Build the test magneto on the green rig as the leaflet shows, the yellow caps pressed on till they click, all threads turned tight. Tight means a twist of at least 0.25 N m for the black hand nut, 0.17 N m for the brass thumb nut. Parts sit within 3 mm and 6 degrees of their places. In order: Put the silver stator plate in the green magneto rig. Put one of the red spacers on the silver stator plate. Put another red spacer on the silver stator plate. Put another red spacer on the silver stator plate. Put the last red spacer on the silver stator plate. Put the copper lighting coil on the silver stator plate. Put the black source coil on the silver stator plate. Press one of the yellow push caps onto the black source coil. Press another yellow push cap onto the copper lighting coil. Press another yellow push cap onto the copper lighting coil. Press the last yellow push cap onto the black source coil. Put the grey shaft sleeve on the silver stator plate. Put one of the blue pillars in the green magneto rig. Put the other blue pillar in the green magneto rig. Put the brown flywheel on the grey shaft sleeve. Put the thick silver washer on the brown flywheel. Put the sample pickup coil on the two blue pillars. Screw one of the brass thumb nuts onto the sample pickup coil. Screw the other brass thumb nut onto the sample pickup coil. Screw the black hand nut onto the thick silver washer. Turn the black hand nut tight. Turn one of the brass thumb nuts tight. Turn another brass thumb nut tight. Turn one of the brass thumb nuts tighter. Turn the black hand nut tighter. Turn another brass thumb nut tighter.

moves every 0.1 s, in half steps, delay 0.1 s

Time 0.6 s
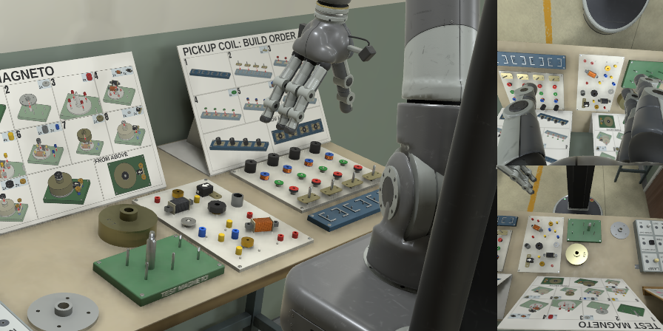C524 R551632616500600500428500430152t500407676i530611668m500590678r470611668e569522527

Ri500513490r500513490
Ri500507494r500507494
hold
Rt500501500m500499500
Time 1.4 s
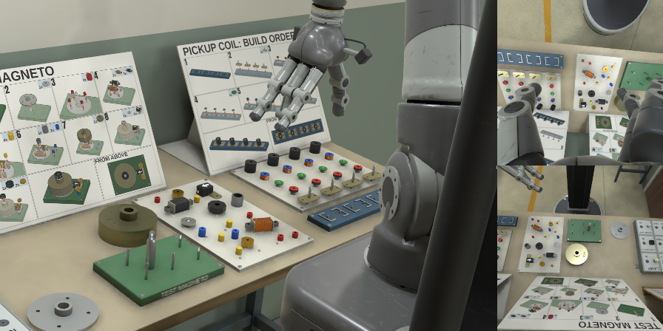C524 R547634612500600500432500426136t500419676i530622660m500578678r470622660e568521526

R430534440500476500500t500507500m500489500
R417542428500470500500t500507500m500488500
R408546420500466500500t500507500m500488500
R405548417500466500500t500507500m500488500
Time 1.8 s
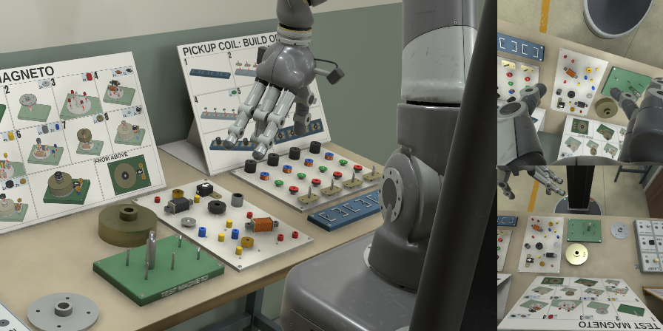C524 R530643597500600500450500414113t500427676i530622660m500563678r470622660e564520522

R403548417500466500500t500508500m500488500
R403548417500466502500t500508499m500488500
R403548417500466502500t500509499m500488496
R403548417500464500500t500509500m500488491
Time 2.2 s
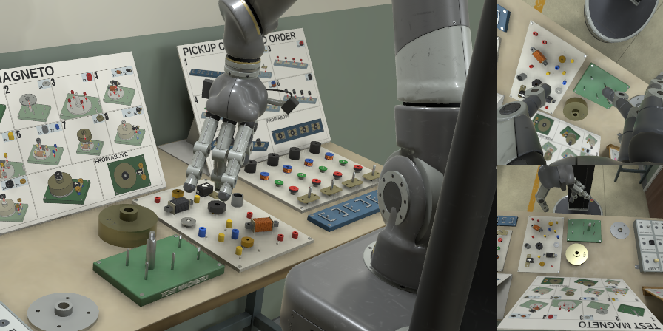C524 R508654578500600500474500403088t500436676i530622660m500548677r470622660e558521521

R403548417500464500500t500510500m500487483
R403548417498466501500t500510500m500488486
R403548417500466502500t500510500m500489492
R403548417500466502500t500512493m500497498
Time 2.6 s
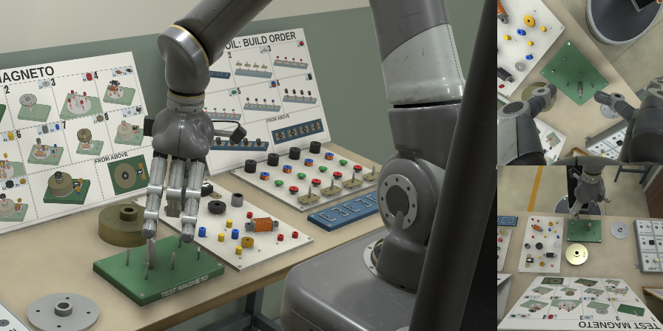C524 R487665560501600500501500400061t500447676i530622660m500531660r470622660e546525524

R404548415500466502500t500512489m500496500
R403548419500466502500t500512485m500497500
R404548419500464502500t500512488
R408546420500466502500t500509493
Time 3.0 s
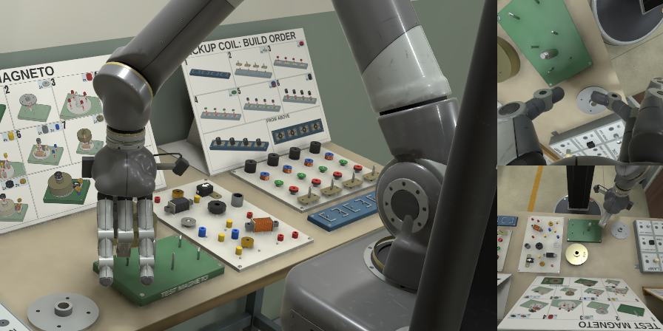C524 R466676541501600500527500404040t500464661i530622660m500527660r470622660e530534526

R422548432500472502500t500507497
R439550448501478502500t500498504i500502498m500493497r500502498
R461550468501486502500t500494502i500503497m500499500r500503497
R483542486500494502500t500503499m500499500
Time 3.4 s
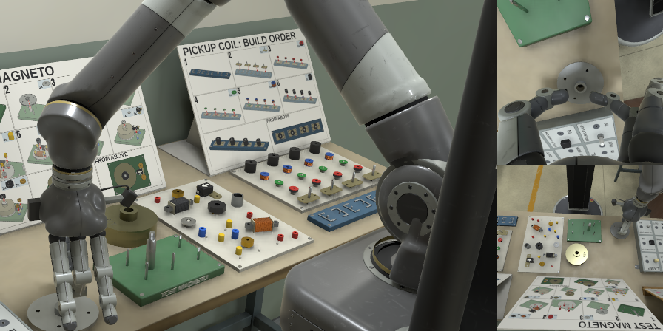C524 R452687529501600500543500410034t500466660i530621660m500524659r470621660e517543525

R497528497t500504497i500505496m500503501r500505496e484514498
Rt500505498
Ri500503497r500503497
Rt500501500
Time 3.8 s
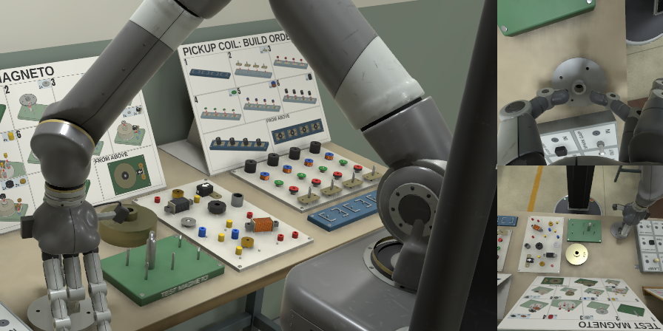C524 R451690529500600500544500410033t500470658i530625657m500526660r470625657e515545525

hold
R502510500
R502526500
R501534502
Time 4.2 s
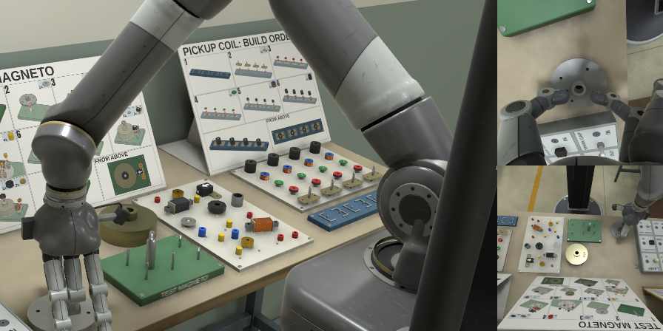C524 R452693529500600500544500410033t500470658i530625657m500526660r470625657e513546525

R501528502
R502518500
hold
Rm500501501
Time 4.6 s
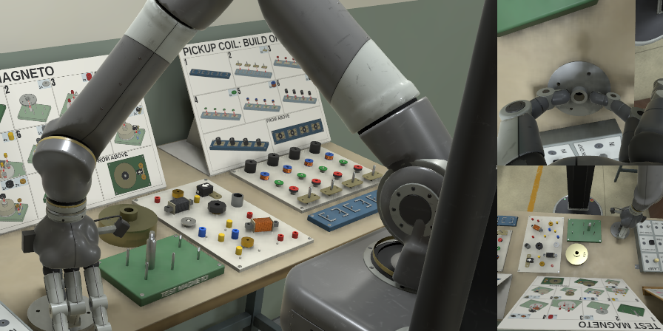C524 R452697529500600500544500410032t500471657i530625657m500526659r470625657e511549526

hold
Rm500500501
Rt500505501m500496501
hold
Rm500496500
Rt500499500m500495500
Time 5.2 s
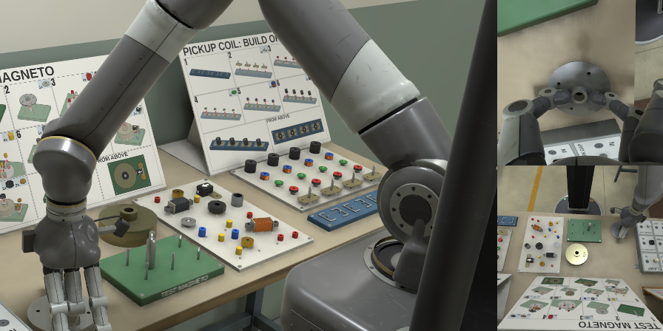C524 R452697529500600500544500410025t500474658i530625657m500523660r470625657e512549526

Rt500498500
Rt500499500m500500501
Rt500502499i500498502m500498499r500498502
Rt500504499i500493506m500495498r500493506
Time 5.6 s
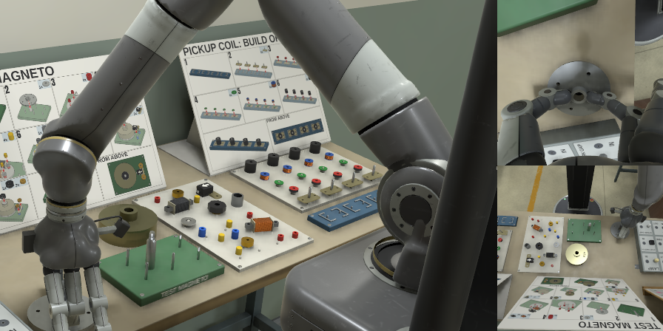C524 R452697529500600500544500410024t500474657i530624657m500520659r470624657e511549526

Rt500505498i500493506m500493497r500493506
Ri500492506r500492506
Rt500506498i500492506m500493497r500492506
Ri500492506r500492506
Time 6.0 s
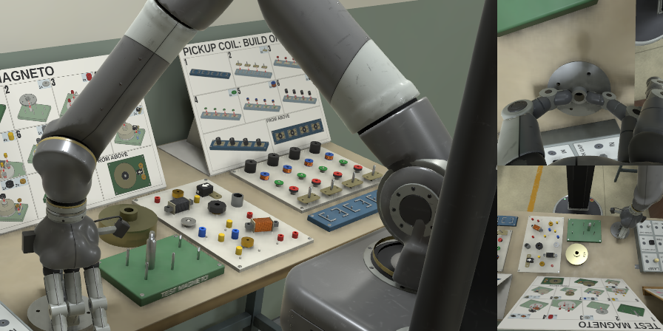C524 R452697529500600500544500410021t500475657i530615665m500519659r470615665e511549526

Ri500492505r500492505
Rt500505499i500492505r500492505
R500498500i500492505r500492505
R500490502i500492505m500492497r500492505
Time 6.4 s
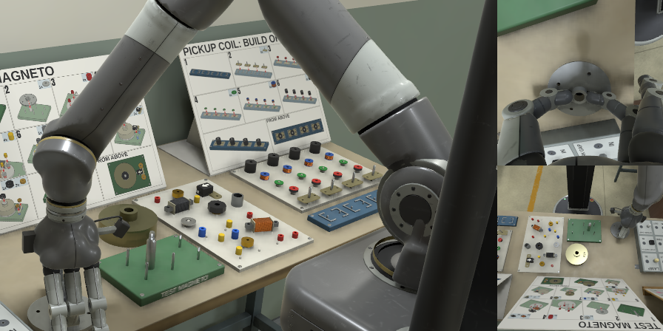C524 R452697529500600499544499410021t500475657i530605671m500520659r470611668e512549526

R501478502
R503464503i500496502r500492505
R508448508r500492504
R516436518
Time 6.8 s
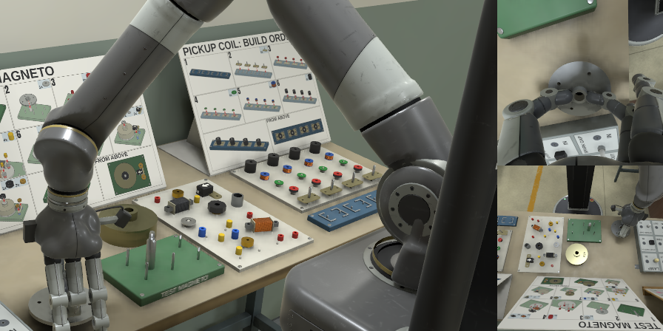C524 R453689530500600500544500410021t500475658i530599675m500520660r470601674e516544526

R532434537500502500500i500498501r500495502
R550440556500504500500r500496502
R563450571500506500500
R568462576499506498500
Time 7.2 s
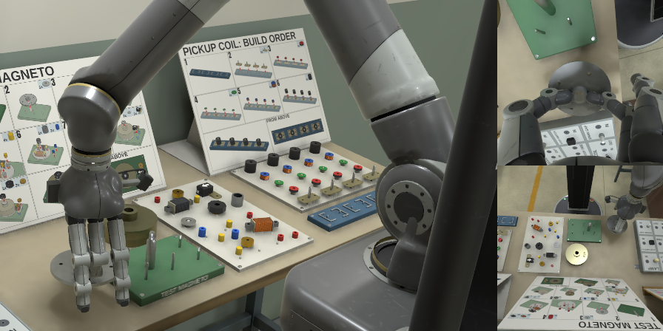C524 R462676541499600501541501409021t500475658i530597676m500520660r470595676e529535527

R570472577499506498500
R568474576500506500500
R563476569
R553482560500504498500
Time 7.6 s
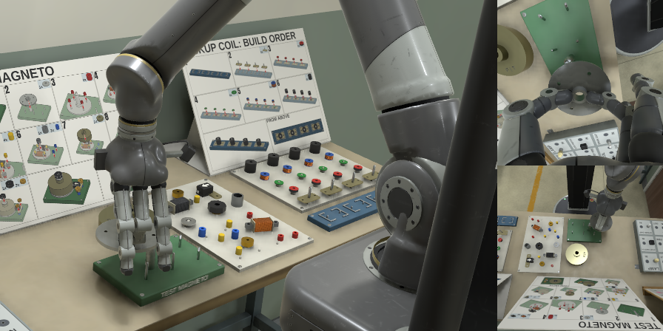C524 R477670558499600500538500407021t500475658i530597676m500520660r470595677e541530531

R537498542
R519514523
R508516510500502500500
hold
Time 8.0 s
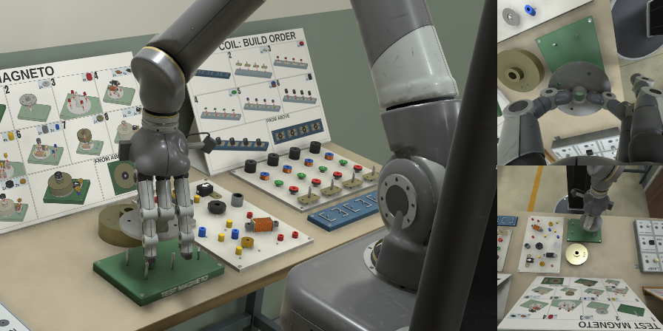C524 R482672564500600500536500407021t500475658i530597676m500520660r470595677e544531533

hold
hold
R500500500
R502508500
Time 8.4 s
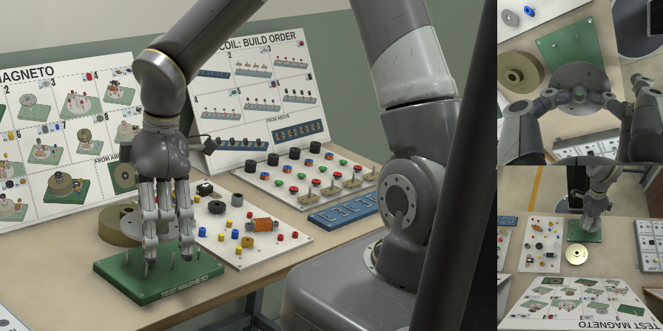C524 R483672564500600500536500407021t500475658i530597676m500520660r470595677e544531533

R500516500
R500520500
R500522500
R500524498
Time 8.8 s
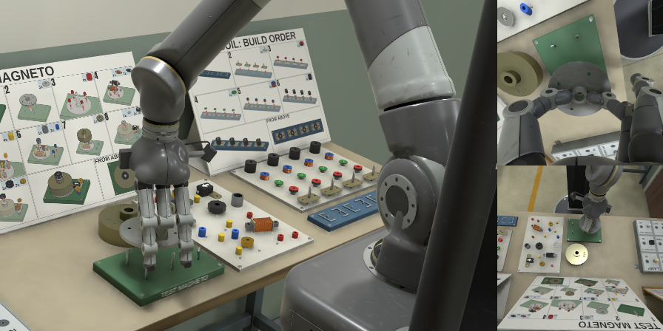C524 R483677564500600500536500407021t500475658i530597676m500520660r470595677e542533535

R500526500
R500528500
R500530500
R500526500
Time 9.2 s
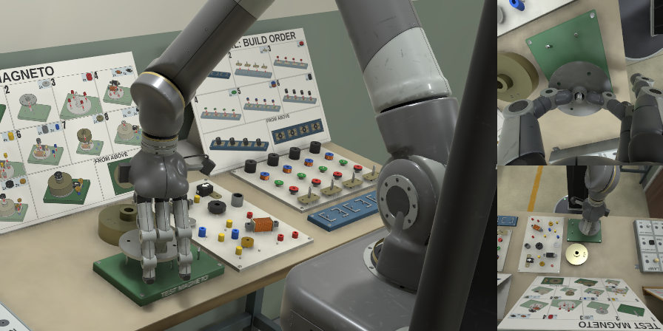C524 R483683564500600500536500407021t500475658i530597676m500520660r470595677e539536538

R500522498
R500526500
R500532500
R500528500e480514505
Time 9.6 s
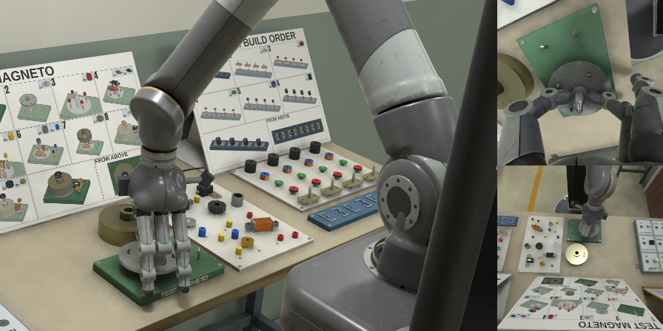C524 R483689564500600500536500407021t500475658i530597676m500520660r470595677e536540541

R500520500
R500510500
hold
hold
